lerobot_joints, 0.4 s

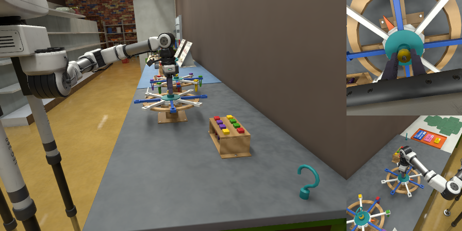R joints -77 93 78 105 84 100 155, 680 202 141, 0 0 -100, 6 100 0, 27. Torso joints 606. Base. Camera 497 -791 402, 18 92 -36, 98 -21 -6
{"j1.pos": -77.2, "j2.pos": 93.5, "j3.pos": 78.3, "j4.pos": 105.3, "j5.pos": 83.7, "j6.pos": 100.1, "j7.pos": 154.6, "grip.pos": 24, "t1.pos": 606.4, "forward.pos": 0.0, "left.pos": 0.0, "turn_left.pos": 0.0}

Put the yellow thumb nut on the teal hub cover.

{"j1.pos": -77.2, "j2.pos": 93.7, "j3.pos": 78.5, "j4.pos": 105.4, "j5.pos": 83.8, "j6.pos": 100.0, "j7.pos": 152.8, "grip.pos": 35, "t1.pos": 606.5, "forward.pos": 0.0, "left.pos": 0.0, "turn_left.pos": 0.0}
